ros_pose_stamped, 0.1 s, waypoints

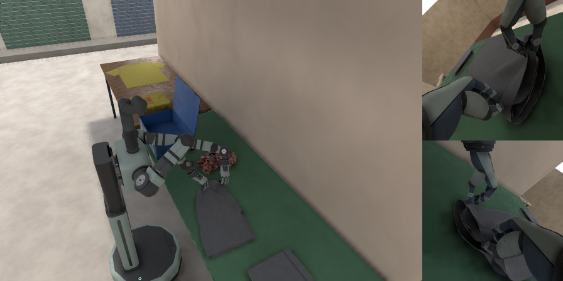R 433 -93 53, 14 2 -99, 66 -75 8, 2, tips 16 33 103, 20 47 106, 4 48 104, -10 43 102. L 563 -92 44, -9 -1 -100, 21 98 -3, 5, tips 13 -31 104, 18 -48 105, 3 -48 105, -11 -49 102. Base. Camera -33 -1233 1330, 33 73 -59, 92 -40 2
right_pose: {position: {x: 0.4325, y: -0.0930, z: 0.0533}, orientation: {x: 0.933, y: 0.353, z: 0.069, w: 0.017}}
right_gripper: {position: 0.0015}
right_thumb: {thumb_x: 0.0158, thumb_y: 0.0332, thumb_z: 0.1035}
right_index: {index_x: 0.0203, index_y: 0.0469, index_z: 0.1056}
right_middle: {middle_x: 0.0038, middle_y: 0.0479, middle_z: 0.1045}
right_ring: {ring_x: -0.0105, ring_y: 0.0432, ring_z: 0.1022}
left_pose: {position: {x: 0.5629, y: -0.0915, z: 0.0442}, orientation: {x: -0.107, y: -0.993, z: 0.008, w: 0.046}}
left_gripper: {position: 0.0051}
left_thumb: {thumb_x: 0.0126, thumb_y: -0.0306, thumb_z: 0.1040}
left_index: {index_x: 0.0176, index_y: -0.0482, index_z: 0.1047}
left_middle: {middle_x: 0.0033, middle_y: -0.0484, middle_z: 0.1051}
left_ring: {ring_x: -0.0106, ring_y: -0.0487, ring_z: 0.1020}
base: {forward: 0.0000, left: 0.0000, turn_left: 0.000}

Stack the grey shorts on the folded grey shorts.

right_pose: {position: {x: 0.4327, y: -0.0938, z: 0.0529}, orientation: {x: 0.933, y: 0.353, z: 0.068, w: 0.017}}
right_gripper: {position: 0.0000}
right_thumb: {thumb_x: 0.0163, thumb_y: 0.0591, thumb_z: 0.0901}
right_index: {index_x: 0.0161, index_y: 0.0294, index_z: 0.0973}
right_middle: {middle_x: 0.0040, middle_y: 0.0411, middle_z: 0.1013}
right_ring: {ring_x: -0.0103, ring_y: 0.0424, ring_z: 0.1018}
left_pose: {position: {x: 0.5649, y: -0.0886, z: 0.0420}, orientation: {x: -0.103, y: -0.993, z: 0.017, w: 0.046}}
left_gripper: {position: 0.0152}
left_thumb: {thumb_x: 0.0127, thumb_y: -0.0241, thumb_z: 0.1046}
left_index: {index_x: 0.0176, index_y: -0.0532, index_z: 0.1047}
left_middle: {middle_x: 0.0033, middle_y: -0.0534, middle_z: 0.1051}
left_ring: {ring_x: -0.0106, ring_y: -0.0537, ring_z: 0.1020}
base: {forward: 0.0001, left: 0.0004, turn_left: 0.000}
